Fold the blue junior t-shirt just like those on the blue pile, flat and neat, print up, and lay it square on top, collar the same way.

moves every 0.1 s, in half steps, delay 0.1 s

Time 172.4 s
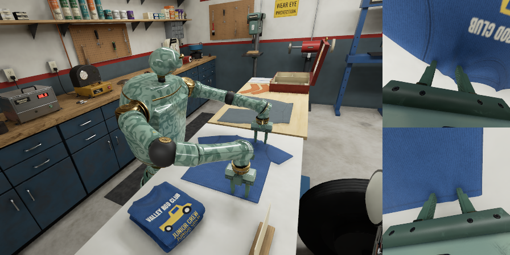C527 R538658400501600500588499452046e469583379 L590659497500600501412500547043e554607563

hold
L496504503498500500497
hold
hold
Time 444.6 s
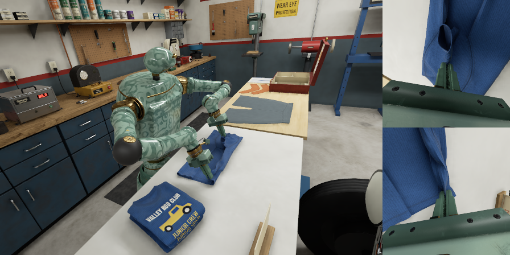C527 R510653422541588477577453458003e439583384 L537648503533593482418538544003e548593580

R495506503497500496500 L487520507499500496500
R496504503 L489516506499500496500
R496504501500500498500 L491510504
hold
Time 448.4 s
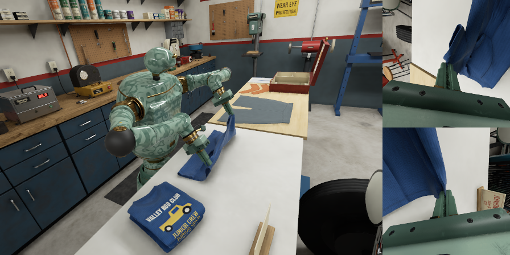C527 R509633422549583473573444461003e436573383 L549611501544586476424550541003e548571583

R484442510497500496500 L493448507
R484442510 L491446508499500494500
R484442510499500496500 L491444508499500494500
R484442510499502496500 L491444506497500496500
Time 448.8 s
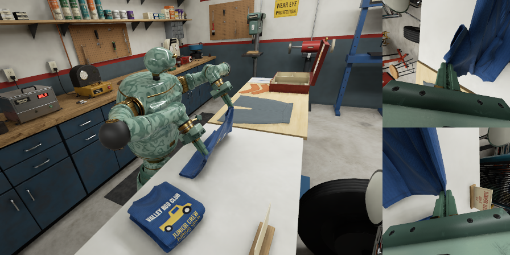C527 R506620424551581472571441462003e433567383 L548600502548584475426554540003e546564584

R486442509497502496500 L491442506497500496500
R486442509497500496500 L491442506497500495500
R486442509 L487442507497500495500e498488490
R486440509497500496500 L485440507497500495500e496484491
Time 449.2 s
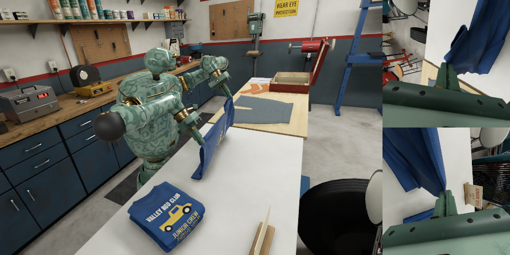C527 R504607425553579470569439462003e430560384 L547587504550582473427557539003e544556586

R486440509497500496500 L483440508497500495500
R484440510 L484440510
R486440509499500496500 L482440510499500496500
R486444509 L482442510497500495500
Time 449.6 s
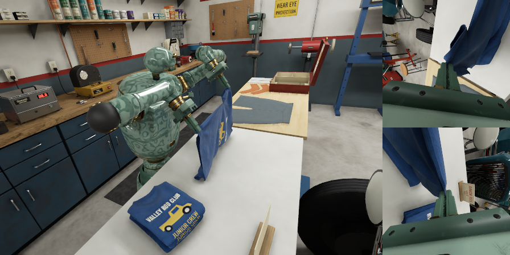C527 R501594427555578469568437463003e427553385 L544574505552580472429559538003e540548587

R484442510497500496500 L480442510497500495500
R484444511497500496500 L480444510497500495500
R484448511 L480446510
R484448510499500496500 L482448510497500496500
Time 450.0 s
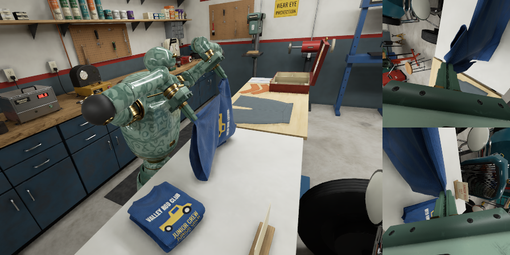C527 R498582429557576468567435464003e424547387 L541561507555578470431563537003e535540588

R484450510 L482452510497500495500
R482452510497500496500 L482454510
R484456510497500496500 L482454510499500496500
R484458510 L481456508497500496500
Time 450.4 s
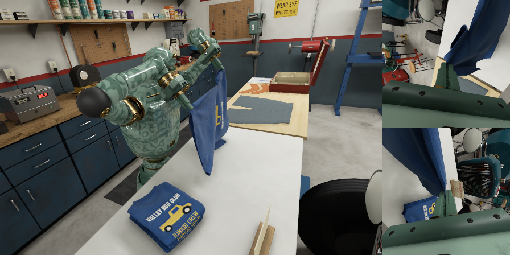C527 R494571430559574468565433465003e422542390 L537551509557576469433565536003e531534590

R484460511500500498500 L481460508497500495500
R484462511497500496500 L482462510
R484464510 L484464510499500496500e503498487
R484466510500500498500 L484466510497500496500e505500485
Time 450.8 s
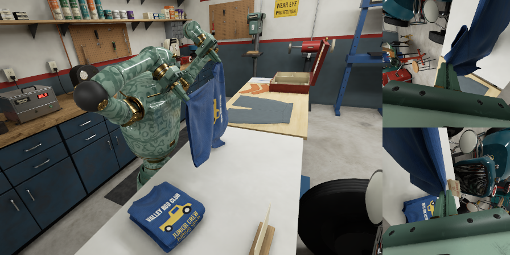C527 R492562432560573467564432466003e419538392 L534542511559574468435567535003e526529591

R486468509500500498500 L483468508497500496500
R486470509499500496500 L483472508
R486474509 L486474509500500498500
R485478507 L487476507499500496500
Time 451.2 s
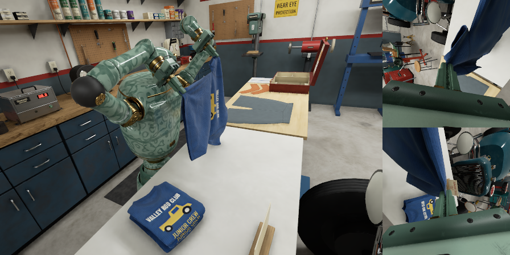C527 R489555434561572467563430466003e417535394 L531535512561573467436569534003e523526591

R487480507498500498500 L487480507
R489482506e516502499 L487482507498500498500
R491484506 L489482506498500498500
R493486506 L491486504
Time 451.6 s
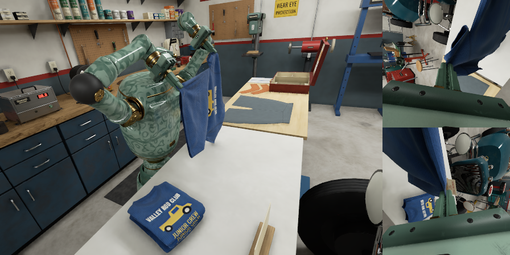C527 R487551435562571466563430467003e416533395 L529531513562571467437570534003e520524591

R493488506 L491490504500500498500
R493492504500500498500 L493490504
R493494504 L495494503
L495498503
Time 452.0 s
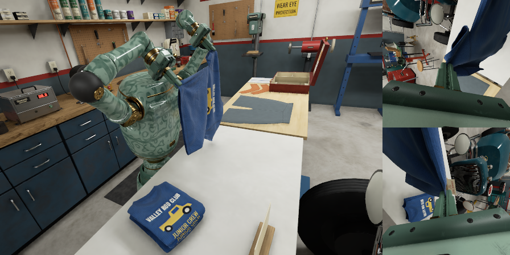C527 R486549435562571466562429467003e416532396 L528528514562571467438571534003e518523592

L496498503
hold
hold
hold
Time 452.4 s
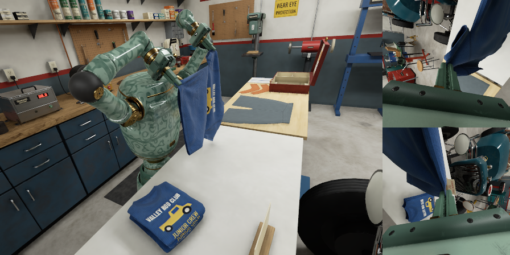C527 R485548435562571466562429467003e416532396 L528528514562571467438571534003e518522592

hold
hold
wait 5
R498498502 L496500503500500498500
R498496502500500498500 L496498501
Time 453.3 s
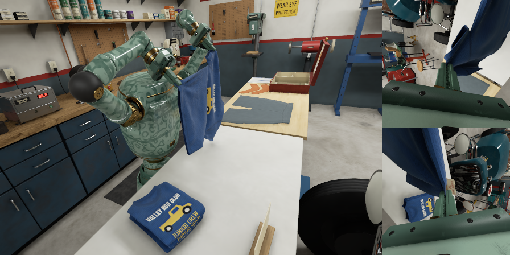C527 R486548435562571466562429467003e416532396 L528528514562571467438571534003e518522592

R499494504499500496500 L496496501497500496500
R501492506497500495500 L496494499497500495500
R502488508496500493500 L496494499496500493500
R502486508496500493500e524504497 L498494498496500493500
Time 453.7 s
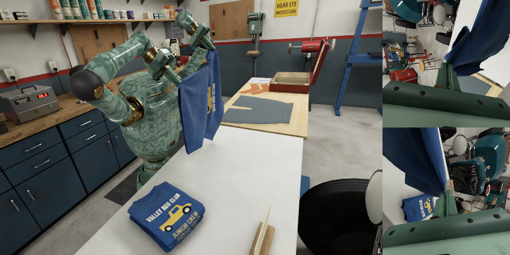C527 R486547436564569465560427468003e416531397 L528527513564568466440573533003e518522592

R503486505496500491500e528508496 L498492498494500493500
R505486505496500491500e526508497 L498492498494500493500
R504486507496500493500 L498492498496500491500
R502486508494500493500 L496492499496500491500
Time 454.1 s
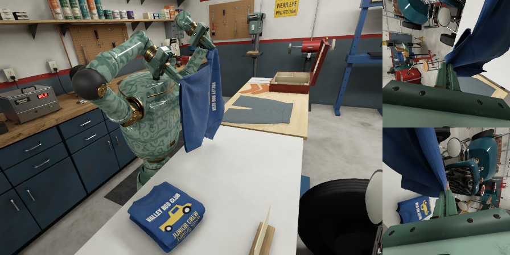C527 R488544437568564463556423470003e418531397 L529525513568564463444577530003e518522591

R501486506494500493500 L496492499496500493500
R501488506496500493500 L496494499497500495500
R501494504
R498498502 L498498500498500498500
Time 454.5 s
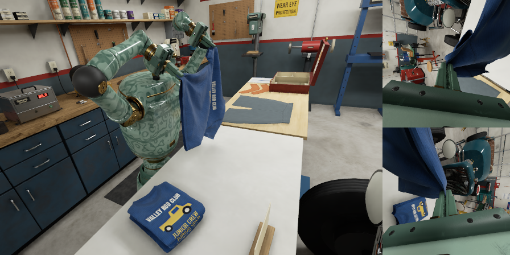C527 R488541438570559461552419472003e418529398 L528524512571559462448580528003e518522591

R498498502500500498500
L496500503500500498500
hold
hold
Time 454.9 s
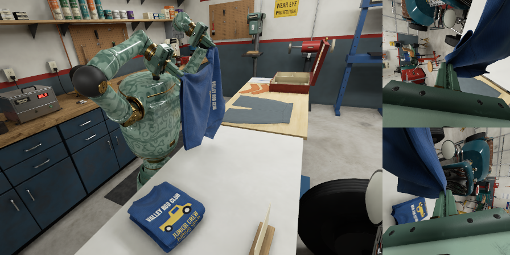C527 R489541438571559461552419472003e418529399 L529524512571559462448581528003e518522591

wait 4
R496498501
R496494501
R496490501500500498500 L496500503
R496484499
R493480497 L497500505500500498500
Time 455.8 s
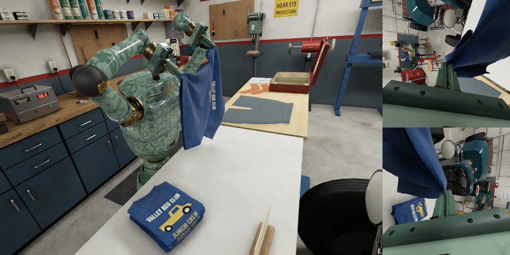C527 R489539438571558461551419472003e418529399 L529524512571559462448581528003e518522591

R493476497497500496500
R495474497497500495500 L497500505
R495472497e515506495 L499500504498500498500
R495470495499500496500e521508494 L499500504
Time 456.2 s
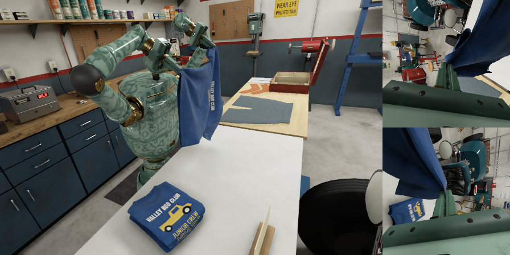C527 R488534437572557460550418473003e416528400 L529524513572558462449581528003e518523592

R495472495497500496500e517508494 L499500504500500498500
R493472495497500496500 L497500505499500496500
R493474497497500496500
R496478499499500496500 L497498505
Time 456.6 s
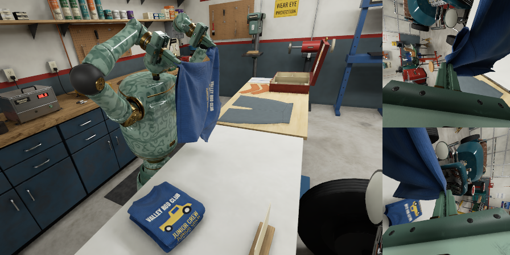C527 R487528435573555460548416474003e416527400 L529524513573557461450582527003e519523593

R496482499
R496488499500500498500
R496492499
hold
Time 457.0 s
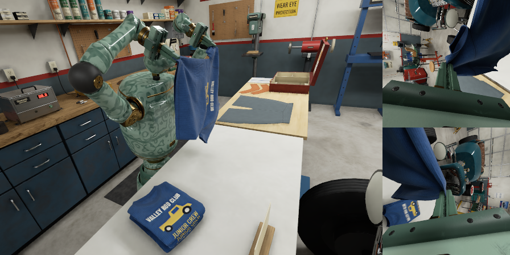C527 R487524435574553459547415475003e415526401 L529524513573556461450583527003e519524593

hold
hold
hold
hold
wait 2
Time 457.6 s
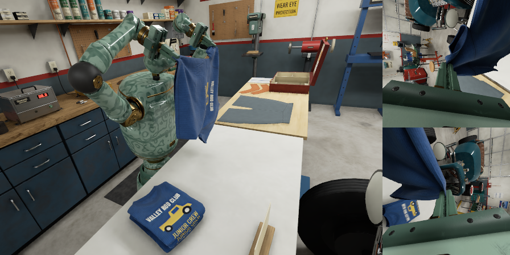C527 R487524434574553459547415475003e415526401 L529524513573556461450583527003e519524593

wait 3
B498500500
B491501500
B479503500
B466504499
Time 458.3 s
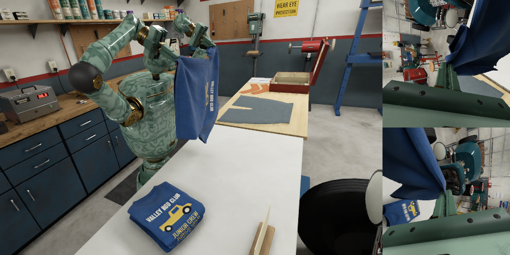C527 R486524435574554460547416475003e413526402 L529524514573557461450582527003e518524594

B455506499
B447507499
B442507499
B439507500
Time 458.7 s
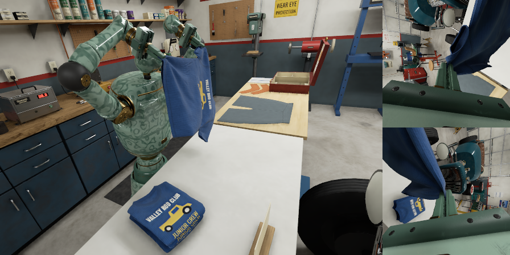C527 R470524446574553459547415475003e398526413 L513524525573556461451583527003e503524604

B440508500
B443508499
B449507499
B460505499
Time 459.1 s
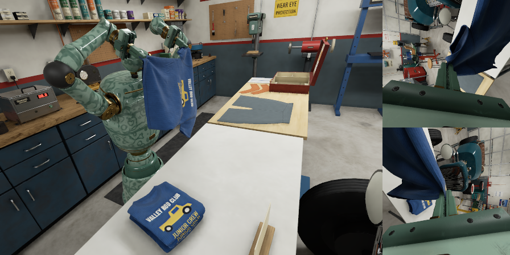C527 R448524461574553459547415475003e376526428 L491524540573556461451583527003e481524620

L513508501500500500500 B468503501
L529512523 B482502501
hold
hold
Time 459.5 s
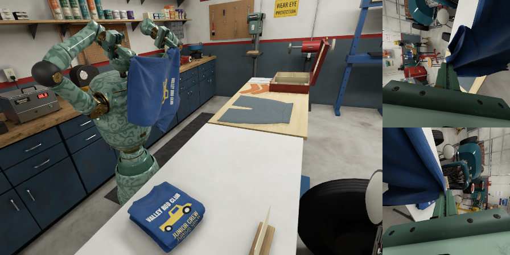C527 R436523469574553459546415475003e368525437 L479523548573556461451583527003e472527629

hold
hold
R500498512
hold
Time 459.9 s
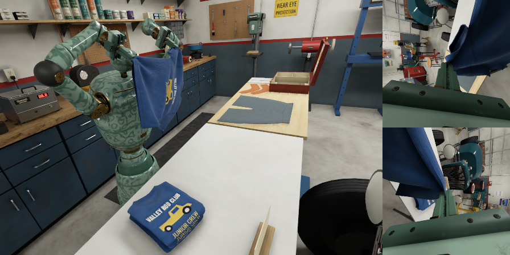C527 R437524468574553459547415474003e368525438 L480523547573556461451583527003e473527630

hold
hold
hold
hold
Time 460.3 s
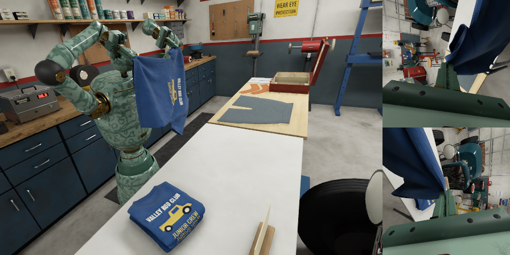C527 R437524469574553459547415474003e369524438 L480524547573556461451583527003e473527630

R499502504 L499502504
hold
R499500504
L499502506
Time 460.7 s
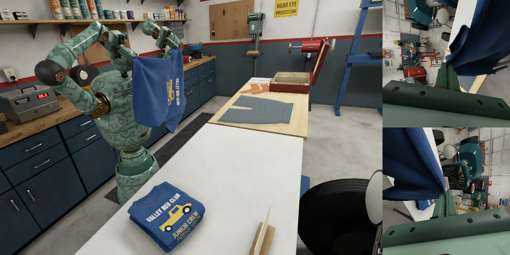C527 R437524469574553459547415474003e368525438 L480524547573556461451583527003e473527630

hold
hold
hold
hold
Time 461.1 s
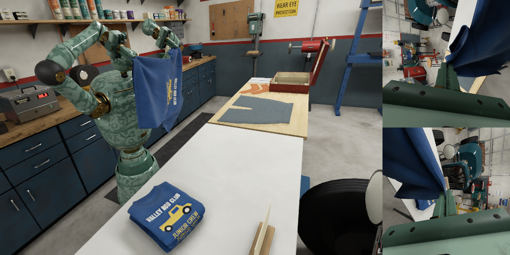C527 R437524469574553459547415474003e368525438 L480524548573556461451583527003e473527630

hold
hold
hold
hold
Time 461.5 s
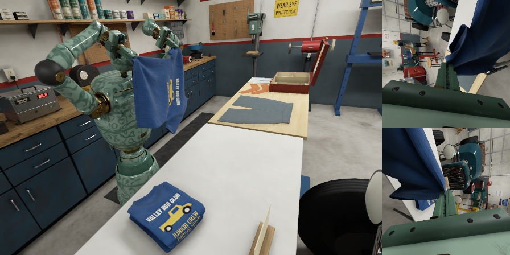C527 R437524469574553459547415474003e368525438 L480524548573556461451583527003e473527630

hold
hold
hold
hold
